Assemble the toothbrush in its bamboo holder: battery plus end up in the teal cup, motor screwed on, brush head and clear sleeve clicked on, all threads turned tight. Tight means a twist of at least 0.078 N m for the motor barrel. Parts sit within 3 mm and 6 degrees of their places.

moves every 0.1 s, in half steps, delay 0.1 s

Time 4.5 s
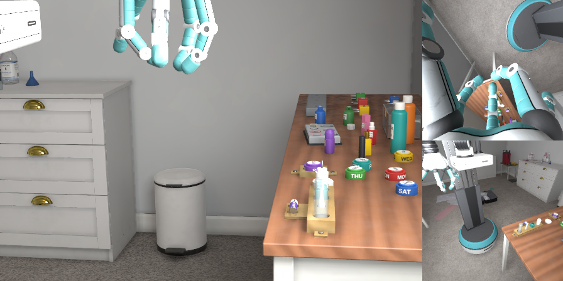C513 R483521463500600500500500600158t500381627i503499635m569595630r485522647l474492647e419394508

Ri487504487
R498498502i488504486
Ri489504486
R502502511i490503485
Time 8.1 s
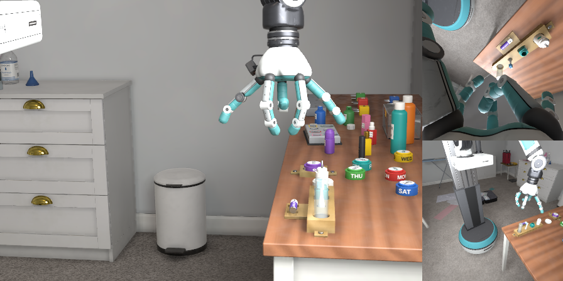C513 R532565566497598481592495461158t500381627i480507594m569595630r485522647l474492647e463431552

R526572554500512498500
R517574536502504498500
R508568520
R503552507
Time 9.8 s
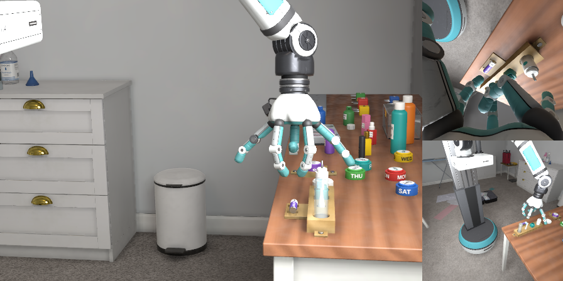C513 R538588577497598481588494453158t500381627i480507594m569595630r485522647l474492647e472457560

R498552489
R499552494501500496500
R499542496
R498528498
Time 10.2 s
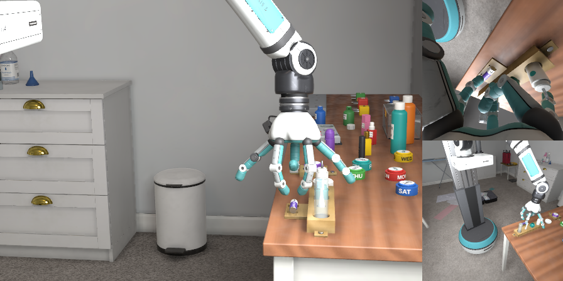C513 R538600575498598481588493453158t500381627i480507594m569595630r485522647l474492647e473466560

R496516497
R498508500
R498504500
hold
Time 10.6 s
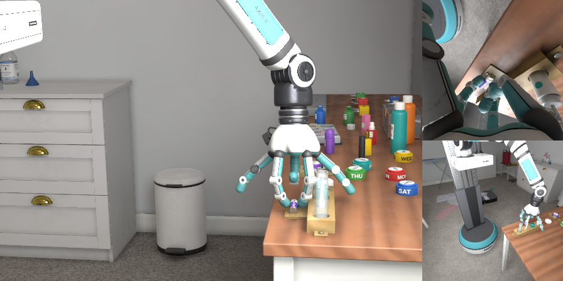C513 R538603576499598481588492453158t500381627i480507594m569595630r485522647l474492647e473468561

hold
hold
Rr502496500l505501500
hold
Rr503496500
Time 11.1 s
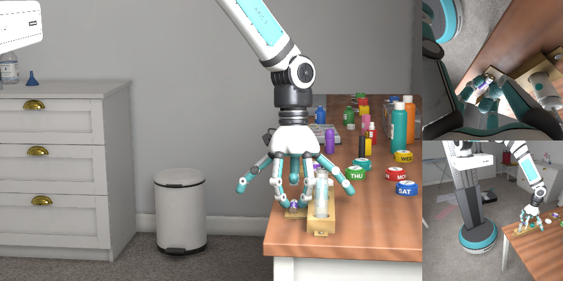C513 R538604576499598481588492453157t500381627i480507594m569595630r486520647l477492647e473468561

Rr503496500l504502500
Rl504502500
Rr502496500l504503500
Rr501495500
Rl504504500
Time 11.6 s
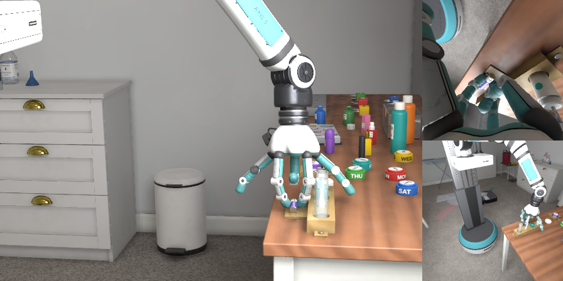C513 R538603575499598481588492453155t500381627i480507594m569595630r489517648l480493648e473468561

Rr500494500l503505500
Rr499494500l503506500
Rr499493500
R498502498500498500500r499492499l503507499
Rr499491498l504508499
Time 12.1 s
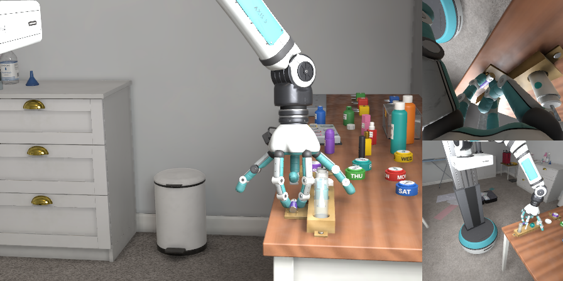C513 R538603576499598481588492453155t500381627i480507594m569595630r488517650l480493650e473468561

R496504497500500500500
hold
R496504497l502506498
R496498497
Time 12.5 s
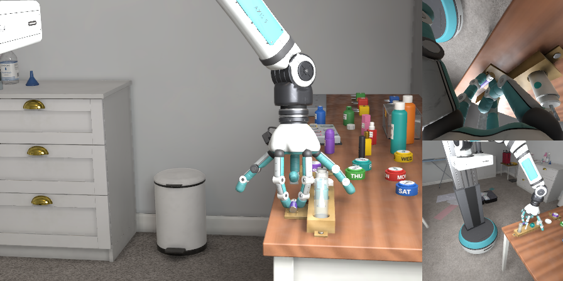C513 R538603576498598480588492454154t500381627i480507594m569595630r488516650l481493651e473468561

R498490498
R498472498
R496452497l503506498
R498442498r498493498l504506498
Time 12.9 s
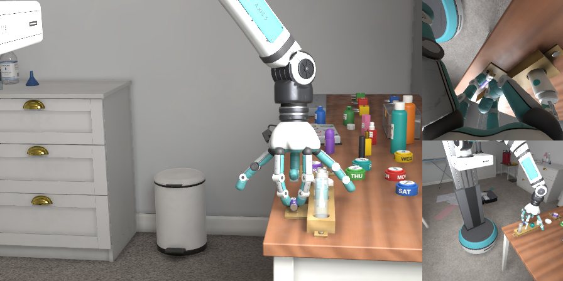C513 R538600575498598480588492454154t500381627i480507594m569595630r489516650l479492651e473466561

R498444498
R498456498
R498470500
R498482500
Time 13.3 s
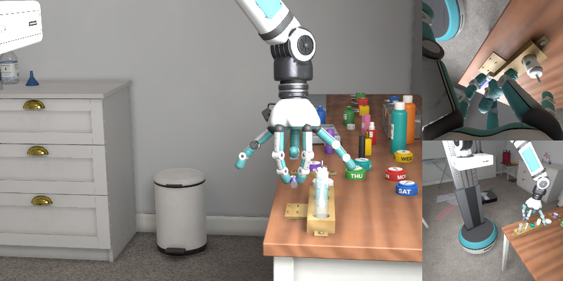C513 R538589575499598481588492454154t500381627i480507594m569595630r489515650l479492651e471455560

hold
R498496498
hold
hold
R502494500503504495500
